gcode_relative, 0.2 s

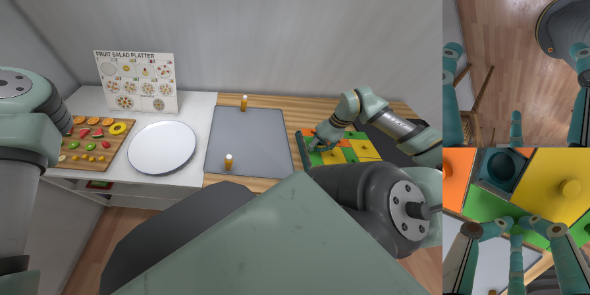R 192 -579 70, 0 0 -100, -80 60 0, 9, tips 0 -12 146, 10 6 146, -12 7 146. L 299 379 274, 0 0 -100, 0 -100 0, 142, tips 0 82 147, 71 -41 147, -71 -41 147. Base. Head -31 54. Camera 86 -40 590, 50 -30 -81, -52 -85 0

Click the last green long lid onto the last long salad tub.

T1 G91 G1 X0.7 Y-0.3 Z2.4 A0.0 B0.0 C0.0 S0.0
T1 M100 (thumb) 0.0 -15.4 9.7
T1 M100 (index) 18.0 10.0 15.0
T1 M100 (middle) -18.8 11.0 15.9
